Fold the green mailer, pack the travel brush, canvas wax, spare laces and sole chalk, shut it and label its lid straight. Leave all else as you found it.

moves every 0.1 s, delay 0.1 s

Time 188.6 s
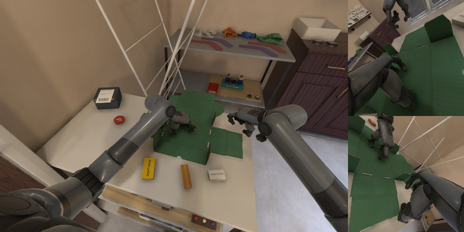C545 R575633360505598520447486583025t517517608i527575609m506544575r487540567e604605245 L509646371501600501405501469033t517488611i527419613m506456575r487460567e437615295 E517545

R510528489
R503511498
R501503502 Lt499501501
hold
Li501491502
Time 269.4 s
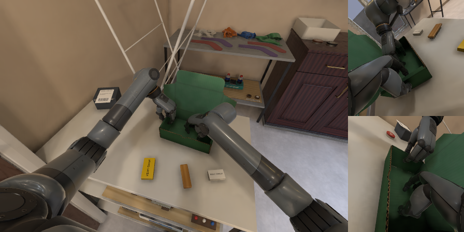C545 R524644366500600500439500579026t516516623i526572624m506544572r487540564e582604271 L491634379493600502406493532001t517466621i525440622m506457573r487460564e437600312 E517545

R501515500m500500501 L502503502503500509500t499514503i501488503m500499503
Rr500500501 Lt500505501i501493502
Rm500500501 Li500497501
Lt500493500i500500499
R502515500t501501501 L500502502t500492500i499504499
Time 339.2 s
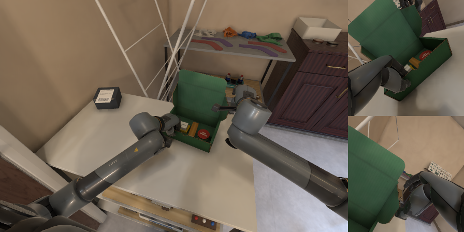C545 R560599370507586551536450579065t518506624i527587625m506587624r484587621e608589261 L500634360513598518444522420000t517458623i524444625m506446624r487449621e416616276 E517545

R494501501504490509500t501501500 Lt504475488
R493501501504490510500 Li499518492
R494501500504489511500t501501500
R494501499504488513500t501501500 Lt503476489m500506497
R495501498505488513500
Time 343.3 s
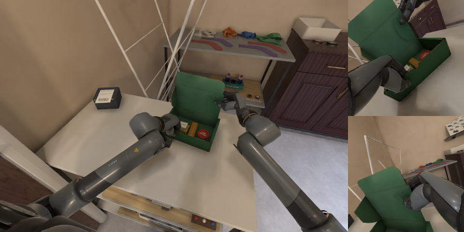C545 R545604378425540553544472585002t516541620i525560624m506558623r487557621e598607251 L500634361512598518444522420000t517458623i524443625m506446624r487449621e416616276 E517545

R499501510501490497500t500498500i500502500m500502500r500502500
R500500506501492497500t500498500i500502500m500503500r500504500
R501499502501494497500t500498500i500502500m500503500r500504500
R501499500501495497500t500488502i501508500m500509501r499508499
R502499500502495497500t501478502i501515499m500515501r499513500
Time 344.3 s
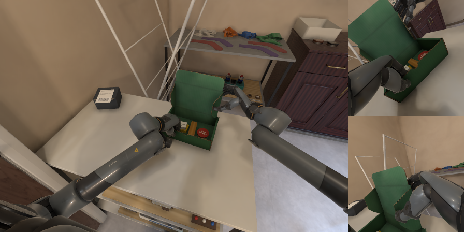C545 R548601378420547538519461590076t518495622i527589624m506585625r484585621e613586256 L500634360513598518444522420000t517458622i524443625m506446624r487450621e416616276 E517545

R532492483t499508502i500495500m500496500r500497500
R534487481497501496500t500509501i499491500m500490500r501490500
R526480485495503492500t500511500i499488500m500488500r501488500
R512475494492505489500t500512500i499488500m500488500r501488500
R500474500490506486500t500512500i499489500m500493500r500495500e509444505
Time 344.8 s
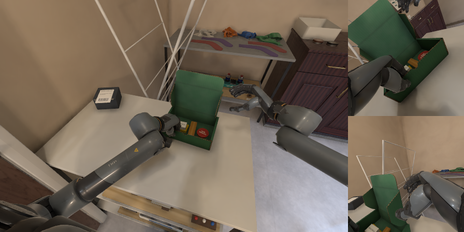C545 R561595370425554537517461591055t517507624i527580625m506578625r485579621e622573248 L500634361512598518444522420000t517458622i524443625m506446624r487450621e416616276 E517545

R495473504490506485500t500511500i500495500m500495500r501494500e503440512
R494474505490507485500t500510500i500496500m500496500e497442513
R492475506490507484500t500504499i500496499
R490477507490506484500t500499500i500498500
R486480509490505484500t500499500
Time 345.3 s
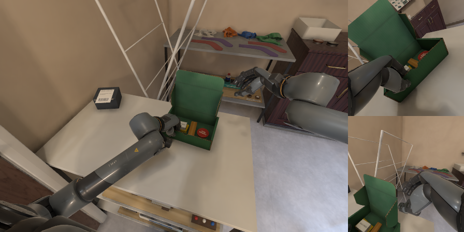C545 R559580371449580533521474594029t517523623i525568624m506569625r485569621e622540255 L500634360512598518444522420000t517458622i524443625m506446624r487450621e416616276 E517545

R483483512490505484500t501509499i500496499m500498499
R479487515490505484500t500501500i500501500m500501500
R474490518490505483500t500503500i500499500m500499500
R470494521490504483500t499498501i500503501m500501501
R467496524490504484500e452482541
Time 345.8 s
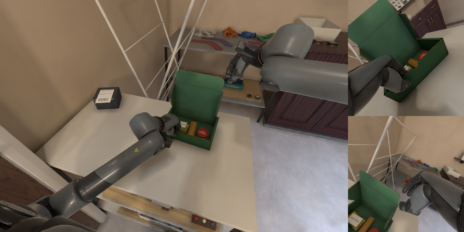C545 R549572378478596520524486596026t517525623i525567624m506568624r485569621e606528274 L500634360512598518444522420000t517458622i524443625m506446624r487450621e416616276 E517545

R467498525491504484500m500501500
R469499523492504484500
R480500515495502490500
R493501506
R501501502
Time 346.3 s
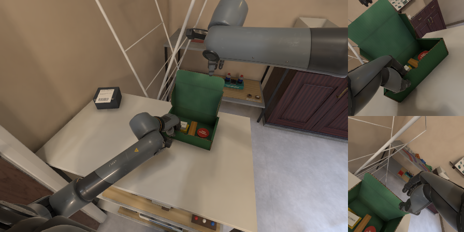C545 R536571387502600506527494596028t517524624i525569625m506569625r485569621e586524287 L501634360513598518444522420000t517457622i524443625m506446624r487450621e417616275 E517545

hold
R499503503t500503500i500498500m500498500r500497500 Lt503479491i499518493m500506498
R496510503500498500500t501506499i500497499m500499500 Lt502481492i499516494m500505498r500503499
R495517502500497500500t500502500i500498500m500498500 Lt502483493i499515494
R495520502500496500500 Lt502484493m500505498
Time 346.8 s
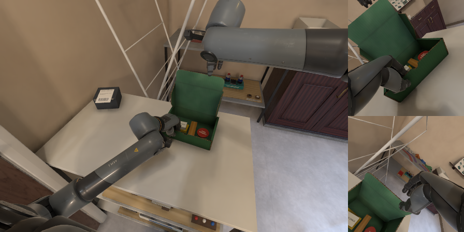C545 R536572387502600507526493596024t517527624i525567625m506568625r486567621e585524288 L500634360513598518444522420000t517457622i524442626m506446624r487450621e416616276 E517545

R495519503500496500500 Lt502485494i499514495m500504498
R496512503 Lt502486494
hold
Lt501487495
Rt500503500i500497500m500497500r500496500 Li499514495m500504499
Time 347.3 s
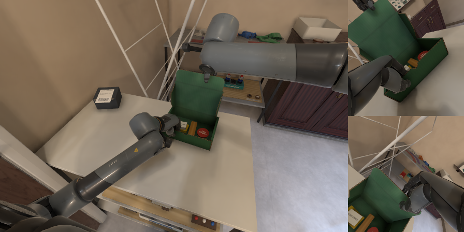C545 R533579387502600507521493597023t517527624i525566625m506567624r486566621e585528289 L500634360512598518444522420000t517457622i524442626m506445624r487449621e416616276 E517545

Rt500505500i499494500m500495500r501494500
Rt500505500m500495500
Rt500505500i499494500m500495500r501494500
Rt500505500i499494500m500495500r501494500
Rt500505500i499494500m500495500r501494500
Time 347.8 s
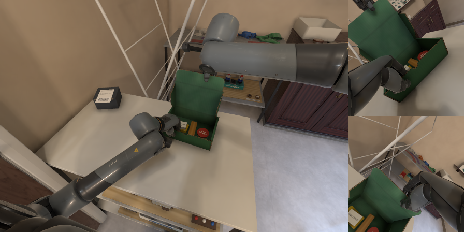C545 R533579387502600507521493597009t517534624i525559625m506560625r486558621e585528289 L500634360512598518444521420000t517457622i524442626m506445624r487449621e416616276 E517545

Rt500505500i499493500m500495500r501494499
Rt500505500m500495500
R500502501t500502500i500498499m500495500
R499502497503500499500t500505498i500495498m500500499r500495500e504495496
R497503492507500499500t501511496i499492497m500500499
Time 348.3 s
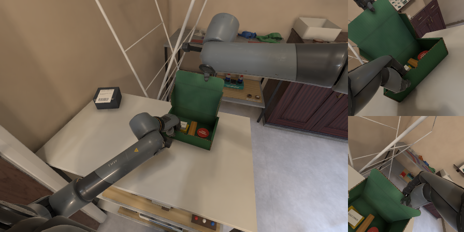C545 R533579387502600509521491597000t517537624i524555625m506553625r487551621e586527288 L500634360512598518444521420000t517457622i524442626m506445624r487449621e416616275 E517545

R496503490510499498500t502516494i499488496m500498498
R497503492511499498500i499488495r500498499
R498504493511500498500t502515495i499487495r500497499
R498505493510500498500
R498505495511500498500
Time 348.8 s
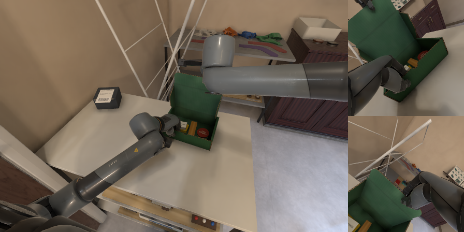C545 R531580382506596529520471594000t517539623i524554625m506553623r487549621e592527285 L500634360512598518444522420000t517457622i524442626m506445624r487449621e416616275 E517545

R499506497511500498500
R499507497511500498500e503505500
R499508498511500497500
R499510498513500497500
R499512498514500497500
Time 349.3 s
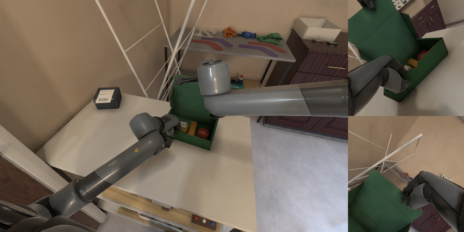C545 R530581380511586550518449584000t517539623i524555626m506553624r487550622e594531285 L500635361512598518444522420000t517457622i524442626m506445624r487449621e416616276 E517545

R500514498515500497500r500495498
R499516498515500497500
R499519499515500497500e497518506
R500521500514500497500e494517507
R500523501514500497500e492519508
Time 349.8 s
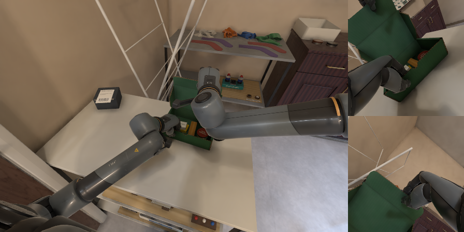C545 R529583378515566573513425565000t517541623i524556626m506555624r487551622e594538288 L500635361512598518444522420000t517457622i524442626m506445624r487449622e416616276 E517545

R500524502514500497500
R500524502512500498500
R500520502511501498500
R500517501511501498500t502515495i499488496r500495498
R501515501509500499500t502512496i499491497m500498499r500496498
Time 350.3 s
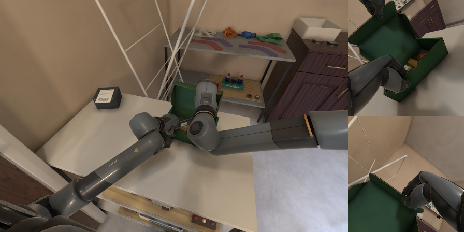C545 R529590376519546587509411545000t516539624i524554626m506554624r487551622e589547291 L500634361512598518444522420000t517457622i524442626m506445624r487449621e416616276 E517545

R501508502501500500500t501504499i500497499m500499500r500499499
R501501503492500502500t500500499i500501500m500501500r500501500e503490498
R501496502489500503500t500500499i500502500m500502500
R501494502488500502500t500499500i500502500m500502500r500502500
R501494504487500502500t500498500i500502500m500503500r500502500
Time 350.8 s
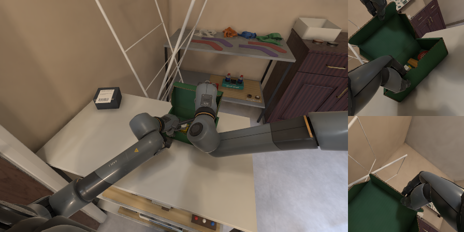C545 R529589375517554582511416553003t516537623i524557626m506556624r487554623e591545290 L500635360512598518444522420000t517457622i524442626m506445624r487449621e416616276 E517545

R502493507486500503500t500495500i501506499m500506500r499508501
R502492507486500503500t500490500i501511498m500512500r499513499
R501492506487500502500t501485500i502519498m500514500r498521499e504485495
R500495504492500501500t501485500i502521497m500515500r499513499e502489497
Ri501510500m500509501r499509499e500495499
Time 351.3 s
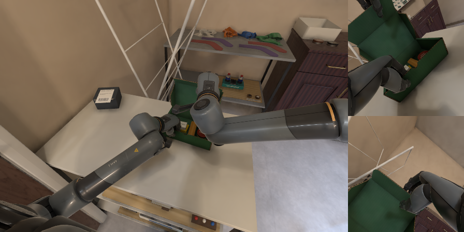C545 R529586377514572568514430570034t517523624i526576624m506572624r485573622e594538287 L500635360512598518444522420000t517457622i524442626m506445624r487449621e416616276 E517545

R501500502i500501501
Ri500496501m500501500
hold
Ri500498500
hold
R500502501
hold
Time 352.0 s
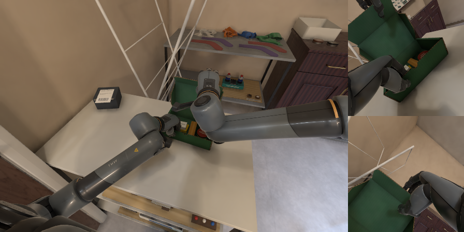C545 R529585377515572568515430570042t517518623i526576625m506576624r485576621e594537287 L500634360512598518444521420000t517457622i524442626m506445624r487449621e416616276 E517545

hold
hold
R495488489498500501500t500494500i501506500m500506500r499506500
R491476479496500501500t500497500i500503500m500503500r500503500
R494478488490500501500t500492500i501508500m500508500r499508500
R498489503484500502500t500489500i501510500m500510500r499511500e500482495
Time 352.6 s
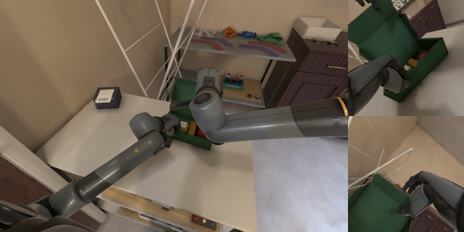C545 R527579371514575565515434573049t517515623i527580625m506580624r485579621e596533285 L500634360512598518444521420000t517457622i524442626m506445624r487449621e416616276 E517545

R500495512482499503500t500484500i501515500m500515500r499516500e497483497
R501496514481499504500t500484500i501515500m500517500r498517500
R501497513481500504500t500482498i502516499m500518500r499514500
R501497513482500503500i501511499
R501498514482499503500i501507499r499507500
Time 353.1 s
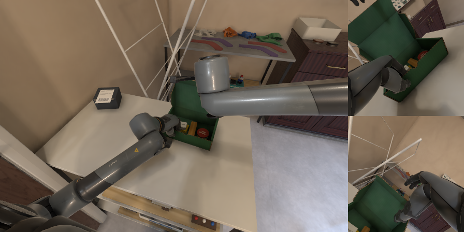C545 R527577375508593536518463591095t517492623i529602624m506603625r483602621e593527285 L500635360512598518444522420000t517457622i524442626m506445624r487449621e416616275 E517545

R501497514481499504500
R501498514481499504500
R501501513482499503500
R501507511482500503500e479500510
R500515509482500503500
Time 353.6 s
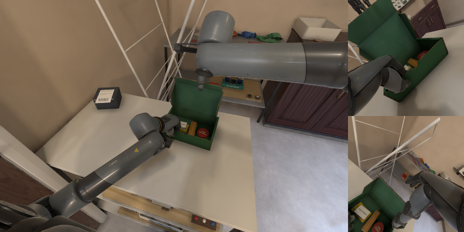C545 R527576381501600502518498598096t517487622i529605624m506607625r482607621e584526289 L500635360512598518444522420000t517457622i524442626m506445624r487449621e416616275 E517545

R499528503486499503500
R499538497491500502500
R498533492495500501500
R496523488498500500500
R494512484
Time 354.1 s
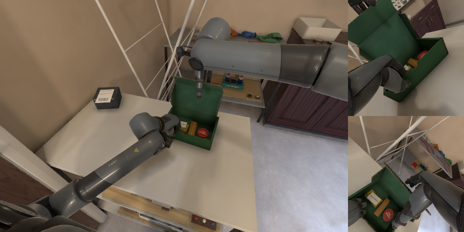C545 R526591378497598483517518597096t517487622i529605624m506607625r482607621e581532292 L500634360512598518444521420000t517457622i524442626m506445624r487449621e416616275 E517545

R492506481e508494495
R491505479498500500500
R491507479496500501500
R491510481494500501500
R493512484494500501500
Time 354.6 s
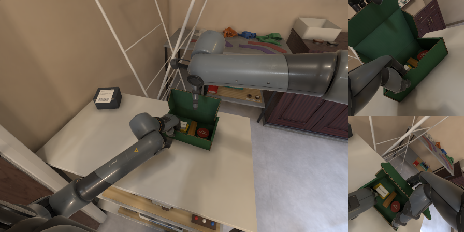C545 R521594367496598480517520596096t517487622i529607623m506607625r482607621e585531290 L500635360512598518444521420000t517457622i524442626m506445624r487449621e416616276 E517545

R494513487495500501500
R495513490 L500511499t501491497i499510497m500503499r500503499
R497509495 L500505499t500497499i500504499m500501499r500501500
R499505499 L500499499t500501500i500499500m500499500r500499500
L500498500t500501500m500499500r500499500
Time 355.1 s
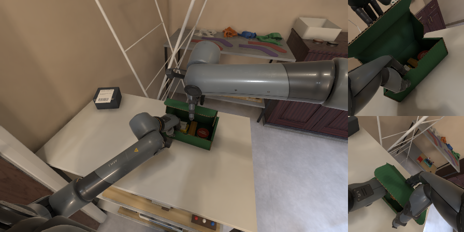C545 R518599361495597475517525595096t517487622i529606623m506607625r482607621e585532290 L500634360512598517444520420000t517458622i525441626m506445625r487449622e416616276 E517545

L500498500t500501500i500498500m500498500r500498500
L500497499t500502500i500498500m500497500r500497500
L499496499501499500500m500498500
L499492499506495499500t500508500i501494499m500493500r499490500
R500501500 L500488498511491497500t499512501i501492499m500491500r499484500
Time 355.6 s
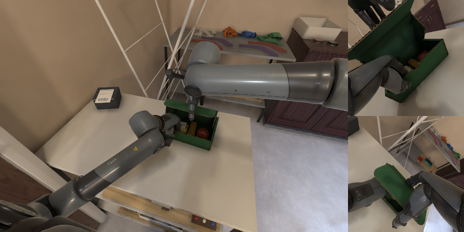C545 R519599361495597475517525595096t517487622i529606623m506607625r482607621e585532290 L500632359511598518445521419004t517461623i525438626m506441625r487446622e416616274 E517545

L500486497513489497500i501494499r499487500
L498486496513488498500t500507500r499494499
L494490493513486501500t500503500
L488494491511485503500t500502500i500501500
R500501500 L480496493508485504500
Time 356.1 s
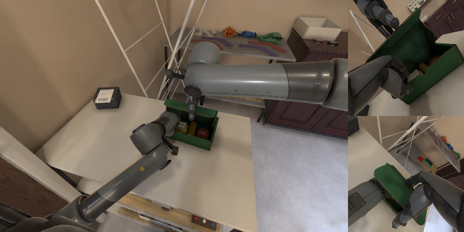C545 R519599361495597475517525595096t517487622i529606623m506607625r482607621e585532290 L498625358507590542464542416024t517473623i525432625m506433625r486432621e422622261 E517545

L472497499503486503500
L463497513495491499500
L457497525488495496500
R500501501 L456497531485497494500
Ri500499500 L460497530485499493500
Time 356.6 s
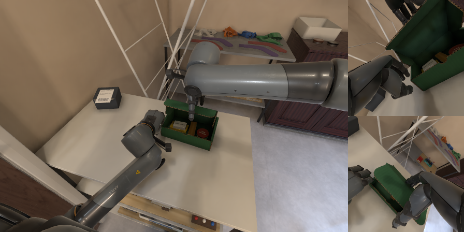C545 R519599361495597475517525595096t517487622i529606623m506607625r482607621e585532290 L479624364500593536480536409024t517474623i525433625m506433625r486432621e420621262 E517545

L481498523489503491500
L503499517493507489500
Ri500502499 L512501515495509488500
R500500500500500500500i500504498 L513502515496510488500
Ri501505498 L513502515496510488500
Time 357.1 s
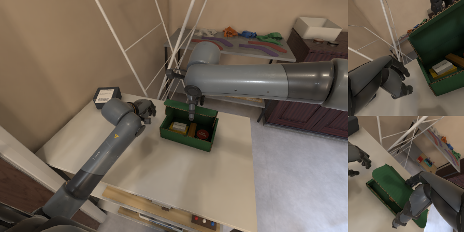C545 R519599361495597475517525595096t517487622i529602625m506607625r482607621e585532290 L475624374521596518476523406024t517474623i525433625m506433625r486432621e418618272 E517545

R500501500 L513502515496510488500
Ri501506497 L514502515496510488500
L515502513496509488500
L515501507497506492500
R500500500 L515501500499503496500
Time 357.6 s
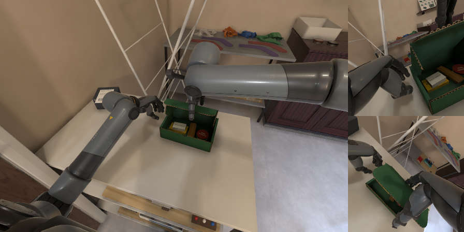C545 R519599361495597475517525595096t517487622i529605624m506607625r482607621e585532290 L484625381544590505464522409024t517474623i525433625m506433625r486432621e420616280 E517545

L514501496
Ri500504498 L512500495
Ri500504498 L507499497
R500502500501500500500i500504497 L503500498
R499507497504500499500i501505497
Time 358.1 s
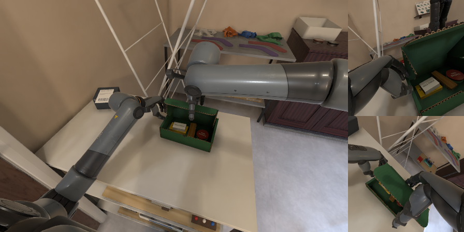C545 R519599361495597476517525595096t517487622i529606623m506607625r482607621e585532290 L490625380545589504463523410024t517474623i525433625m506433625r486432621e422617280 E517545

R498510494506500499500e503498498
R499508495504500499500
L500500500i500499499
R500502499
Li500499500
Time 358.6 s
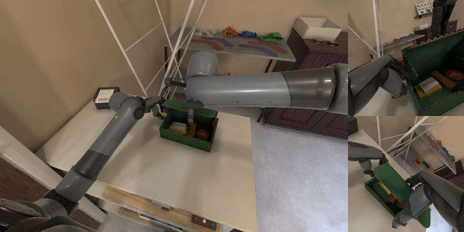C545 R518602360497598482517518597096t517487622i529608622m506607625r482607621e586532289 L490625380546589504463523410024t517474623i525433624m506433625r486432621e422617280 E517545

hold
hold
L500500499
Ri500502498 L500499498
L500499498
hold
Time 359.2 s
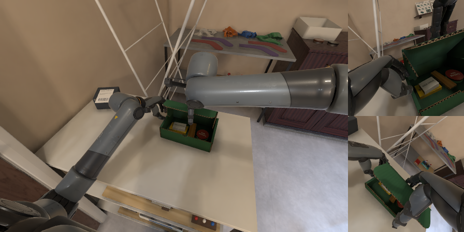C545 R518602360497598482517518597096t517487622i529608622m506607625r482607621e586532289 L490624379546589504463523410024t517474623i525432625m506433625r486432621e422617280 E517545

hold
Li500501500
hold
R500501499
R499506497503500500500
R498512494506500499500
R497515491507499499500i500502498
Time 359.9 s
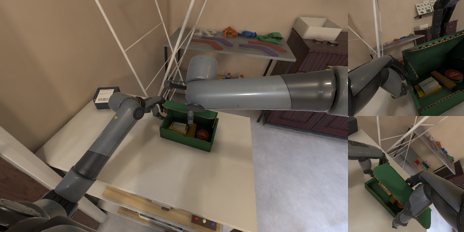C545 R518605359498599486517514598096t517487622i529608622m506607625r482607621e587532289 L490624379546589504463523410024t517474623i525433625m506433625r486432621e422617280 E517545

R497514491507499499500i500502499 L497500501t500503500i500496500m500497500r500497500
R498509495 L484499508500501501500t500509500i501489500m500491500r499492500
R499504498 L471499516501502503500t500514500i502484500m500486500r499488500
L473497522502506507500t500517500i502483500m500484500r499487501
Ri500501499 L484495524503511510500t500518500i502484500m500483500r499484501
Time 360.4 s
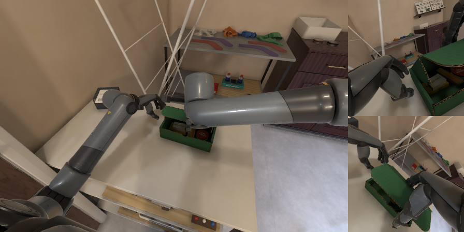C545 R517608357499600493517507598096t517487622i529608623m506607625r482607621e589534289 L480624385541591503458522412051t517486624i527418625m506419625r485421621e417613284 E517545

Ri500501499 L492493524504512512500t500518500i501484500m500482500r498483500
L495494523504512513500t501515500i502483500m500482500r498480499
R500501500i500502498 L495493522505513514500t500515498i501486498m500484499r498483499
L494494522505512513500
Ri500503498 L494494522504512513500
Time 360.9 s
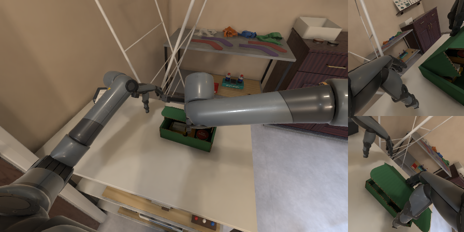C545 R517608357499600493517507598096t517487622i529607623m506607625r482607621e588534289 L476621398519598503434515427096t517510622i529395623m506394624r482395621e417601300 E517545

L495494520504512512500m500499500
L497496512503507507500
L499499504501502503500
hold
Ri500503498
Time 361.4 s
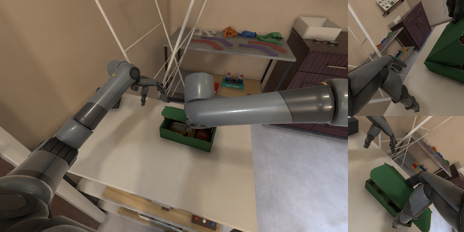C545 R517608357499600493517507598096t517487622i529608623m506607625r482607621e588534289 L474619404507600505424509435096t516512622i529394623m506393624r482394621e419595307 E517545

Ri500503498
Ri500503498
Ri500503498
Lm500510501r500503501
Ri500504498 Li500500501m500534494r502522499
Lm500555472r505557482
Lm500550458r505560457
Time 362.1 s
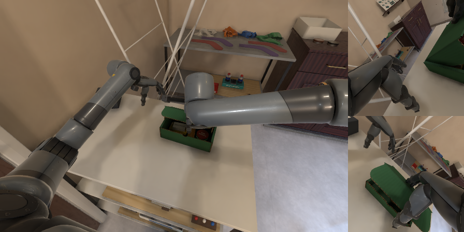C545 R517608357499600493517507598096t517487622i529608623m506607625r482607621e588534289 L474619404507600505425509435085t516512622i529394623m506428617r484420620e419595307 E517545

Lm500528462r503540451
Lm500509479
Lm500503492r500502487
Lm500501494r500501494
Lr500500496
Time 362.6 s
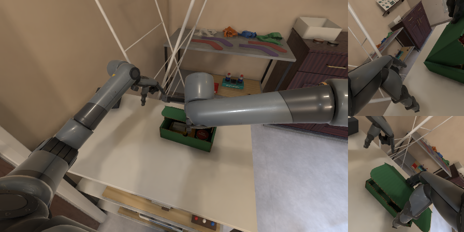C545 R517608357499600493517507598096t517487622i529608623m506607625r482607621e588534289 L474619404507600505425509435070t516512622i529394624m506457578r487460570e419595307 E517545

hold
hold
Ri500503498
hold
hold
hold
hold
Ri500503498
Ri500503498
Ri500503498
Ri500503498
Ri500503498
Ri500502498
hold
hold
hold
Ri500503498
hold
hold
hold
hold
hold
hold
hold
hold
hold
hold
hold
hold
hold
hold
hold
hold
hold
hold
hold
hold
hold
hold
hold
hold
hold
Ri500502498
hold
hold
hold
hold
hold
Ri500503498
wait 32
Ri500502498
hold
hold
hold
hold
hold
Ri500503498
Ri500503498
hold
hold
hold
hold
hold
hold
hold
hold
hold
hold
hold
hold
hold
hold
hold
hold
hold
hold
hold
hold
L506500502501507500500
L511500503502515501500
L514501503502518502500
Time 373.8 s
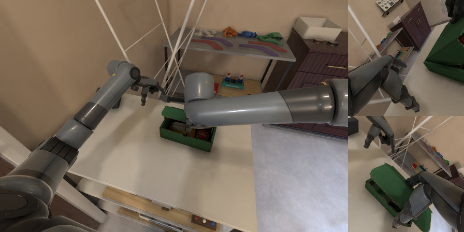C545 R517608357499600493517507598096t517487622i529608623m506607625r482607621e588534289 L476620404508600506420509441070t516512622i529394624m506456575r487460567e421594309 E517545

L513501503502518502500
L513500503502518502500
L513500503502517502500
L513501503502517502500
L513500503502518502500
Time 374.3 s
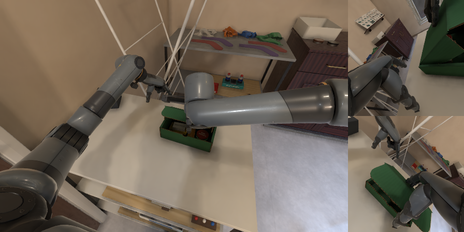C545 R517608357499600493517507598096t517487622i529608623m506607625r482607621e588534289 L483620406506600507405507471070t516512622i529394624m506456575r487460567e429588317 E517545

L512500503502518502500
L513501503502517502500
Ri500502498 L513501503502517502500
L515501502501518502500
L519503500502518502500
